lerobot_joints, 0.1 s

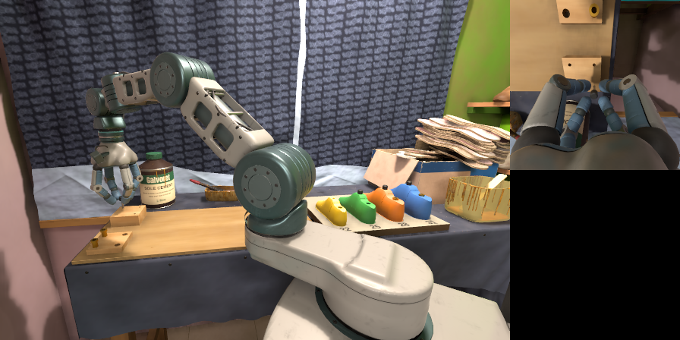R joints 3 -4 44 61 0 76 5, 718 4 76, -1 0 -100, 100 -7 -1, 26, tips 0 -23 157, 23 0 157, 0 22 158, -23 0 158. Torso joints 447. Base. Camera 55 339 324, 51 -82 -25, -85 -53 1
{"j1.pos": 2.6, "j2.pos": -3.9, "j3.pos": 43.6, "j4.pos": 60.6, "j5.pos": -0.4, "j6.pos": 76.1, "j7.pos": 5.4, "grip.pos": 16, "thumb_x.pos": 0.0, "thumb_y.pos": -23.0, "thumb_z.pos": 157.2, "index_x.pos": 22.7, "index_y.pos": 0.0, "index_z.pos": 157.5, "middle_x.pos": 0.0, "middle_y.pos": 22.2, "middle_z.pos": 157.7, "ring_x.pos": -22.7, "ring_y.pos": 0.0, "ring_z.pos": 157.9, "t1.pos": 447.2, "forward.pos": 0.0, "left.pos": 0.0, "turn_left.pos": 0.0}

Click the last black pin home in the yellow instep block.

{"j1.pos": 2.7, "j2.pos": -3.8, "j3.pos": 43.5, "j4.pos": 61.0, "j5.pos": -0.6, "j6.pos": 75.6, "j7.pos": 5.5, "grip.pos": 16, "thumb_x.pos": 0.0, "thumb_y.pos": -23.7, "thumb_z.pos": 158.0, "index_x.pos": 23.2, "index_y.pos": 0.0, "index_z.pos": 158.2, "middle_x.pos": 0.0, "middle_y.pos": 22.3, "middle_z.pos": 157.6, "ring_x.pos": -23.2, "ring_y.pos": 0.0, "ring_z.pos": 157.9, "t1.pos": 447.2, "forward.pos": 0.2, "left.pos": 0.0, "turn_left.pos": 0.0}
